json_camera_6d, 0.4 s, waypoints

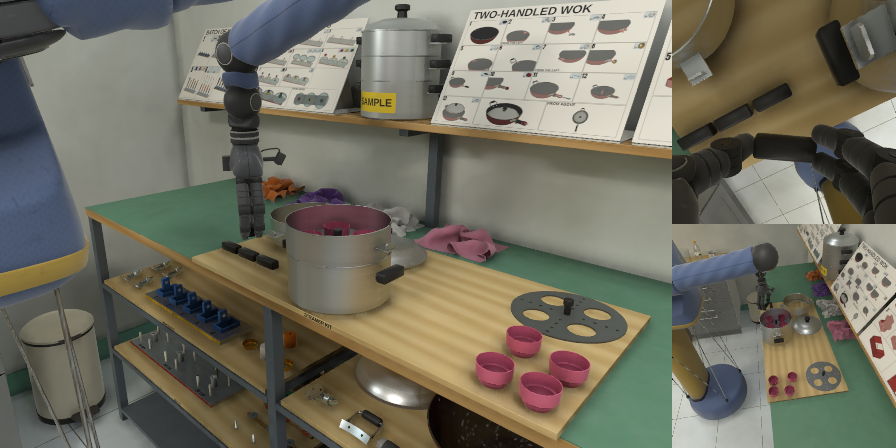R -191 -1 1130, 0 95 31, 26 30 -92, 55, tips 0 -39 176, 15 37 178, -15 40 178. Camera 473, 0 -95 -31
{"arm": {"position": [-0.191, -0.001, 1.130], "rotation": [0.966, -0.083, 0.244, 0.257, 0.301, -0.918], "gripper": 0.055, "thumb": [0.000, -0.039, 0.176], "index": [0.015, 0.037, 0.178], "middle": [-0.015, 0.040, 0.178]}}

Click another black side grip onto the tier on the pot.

{"arm": {"position": [-0.117, -0.071, 1.092], "rotation": [0.889, 0.136, -0.437, -0.458, 0.269, -0.847], "gripper": 0.040, "thumb": [0.000, -0.030, 0.175], "index": [0.015, 0.032, 0.177], "middle": [-0.015, 0.030, 0.177]}}
